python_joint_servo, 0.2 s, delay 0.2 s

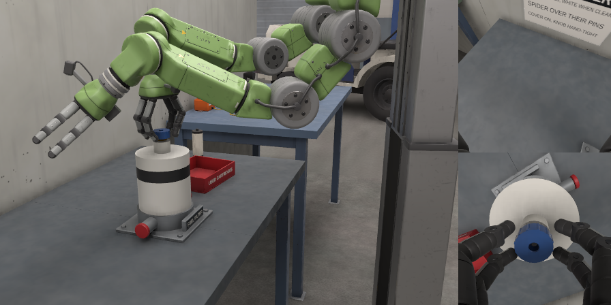R joints -33 25 26 60 122 145 105, 522 84 245, -1 0 -100, 65 76 -1, 43, tips 18 -29 146, 18 30 147, -18 30 147, -18 -29 147. L joints 12 3 26 88 22 -79 112, 671 326 293, 75 16 -65, 21 -98 0, 126, tips 18 101 127, 18 -101 129, -18 -101 129, -18 101 129. Torso joints 824. Base. Camera 201 1182 524, 13 -95 -28, -99 -13 -1
right.servo_j([-0.568, 0.437, 0.456, 1.050, 2.129, 2.537, 1.832])
right.gripper.move(0.043)
right.move_thumb(0.018, -0.029, 0.146)
right.move_index(0.018, 0.030, 0.147)
right.move_middle(-0.018, 0.030, 0.147)
right.move_ring(-0.018, -0.029, 0.147)
left.servo_j([0.214, 0.047, 0.457, 1.532, 0.391, -1.375, 1.957])
left.gripper.move(0.126)
left.move_thumb(0.018, 0.101, 0.127)
left.move_index(0.018, -0.101, 0.129)
left.move_middle(-0.018, -0.101, 0.129)
left.move_ring(-0.018, 0.101, 0.129)
torso.move(0.824)
base.move(0.000, 0.000, 0.000)

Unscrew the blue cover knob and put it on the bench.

right.servo_j([-0.565, 0.492, 0.326, 1.149, 2.088, 2.592, 2.555])
right.move_thumb(0.018, -0.028, 0.146)
left.move_index(0.018, -0.102, 0.129)
left.move_middle(-0.018, -0.102, 0.129)
left.move_ring(-0.018, 0.102, 0.129)
